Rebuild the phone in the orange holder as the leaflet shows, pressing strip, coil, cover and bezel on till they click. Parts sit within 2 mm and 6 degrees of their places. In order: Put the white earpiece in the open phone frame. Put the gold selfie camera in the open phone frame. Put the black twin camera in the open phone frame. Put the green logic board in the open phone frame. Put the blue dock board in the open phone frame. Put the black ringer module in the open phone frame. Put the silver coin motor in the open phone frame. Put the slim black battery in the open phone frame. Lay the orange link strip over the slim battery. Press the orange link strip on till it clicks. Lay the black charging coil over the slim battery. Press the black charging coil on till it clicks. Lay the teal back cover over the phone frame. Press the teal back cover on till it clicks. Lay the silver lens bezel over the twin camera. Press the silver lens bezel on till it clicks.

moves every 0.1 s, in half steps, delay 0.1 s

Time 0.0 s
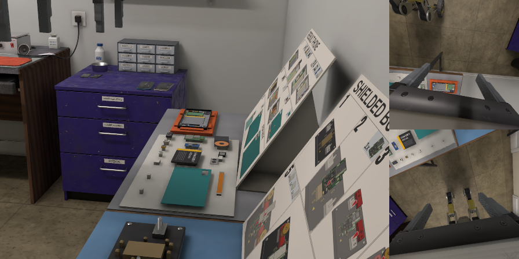C519 R429530450500600500475500403110e392500394 L445541565500600500525500597110e379499590

hold
B504500497
B515500491
B529500482
B542499474
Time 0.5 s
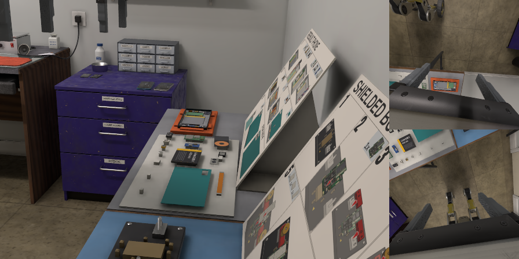C519 R432529448500600500473500404110e394500392 L450540562500600500527500596110e382499589

L506502497 B552498467
B558498463
B560498462
R500500498 B558498464
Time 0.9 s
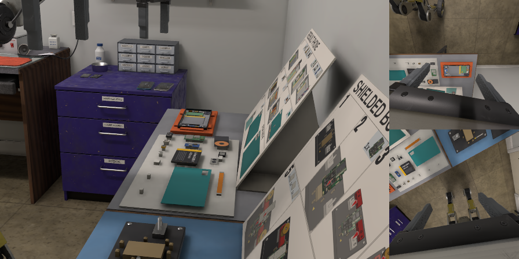C519 R451530430500600500464500407110e406500381 L481541542500600500536500593110e414499577

B551498468
B541499474
B528500482
R499498504 L497498505 B514500491
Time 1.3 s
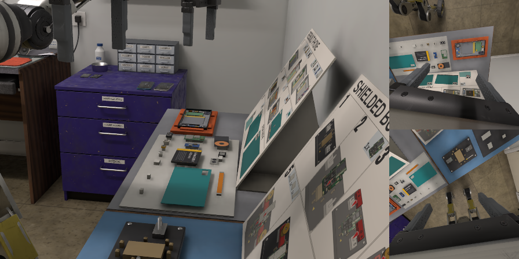C519 R467530413500600500455500411110e418500367 L507541521500600500545500590110e445499561

hold
hold
L498500500
hold
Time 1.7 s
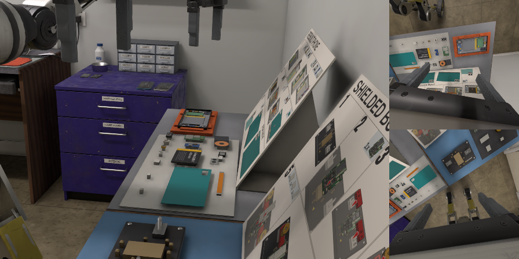C519 R468530412500600500455500411110e420500365 L508541520500600500545500589110e449499559

hold
hold
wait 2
L496502503
L493502507500502500500
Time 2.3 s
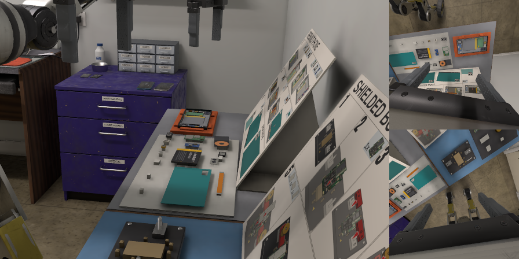C519 R468530412500600500455500411110e420500365 L509541520500600500545500589110e449499559

L491504509500504500500e491504507
L487504510500504502500e487502510
L484506512498506502500e486506512
L482508515498506500500e484512514
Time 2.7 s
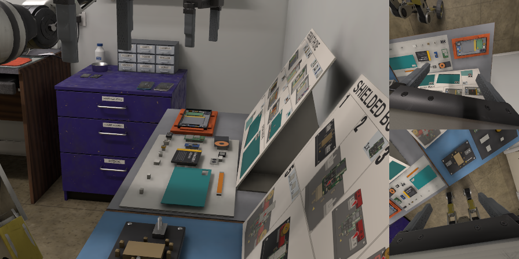C519 R468530412500600500455500411110e420500365 L506541522499600500548501588110e448500561

L480510513498508502500e484516516
L477512511498510502500e484518516
L475516512498512502500e482520517
L473518508496514503500e482522519
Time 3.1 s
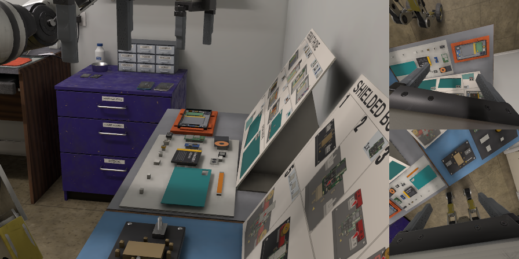C519 R468530412500600500455500411110e420500365 L501544525498600498554503584110e444504564

L470520504496516503500e484526518
L470522500496516503500e486530516
L469524496495520505500e488532516
L471524492495522505500e492532513
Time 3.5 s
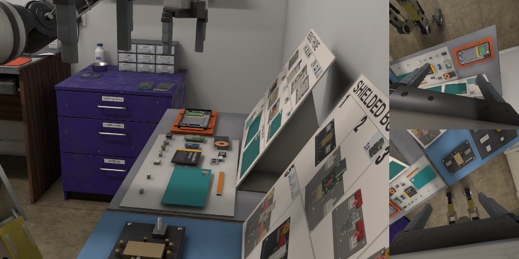C519 R468530412500600500454500411110e420500365 L496548525497600496562505578110e440510568

L470524488496524503500e495534511
L471524484496526501500e497538510
L473520480494528501500e501536508
L472520476496528501500e505534505
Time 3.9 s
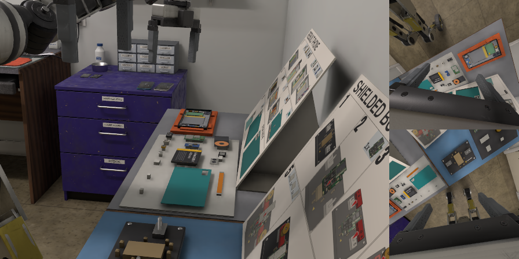C519 R468530412500600500455500411110e420500365 L489554522494600492577510563110e439517571

L472520474496530501500e508534503
L474516473498532498500e510532501
L476514473498532498500e514528498
L478512471500532498500e516524498
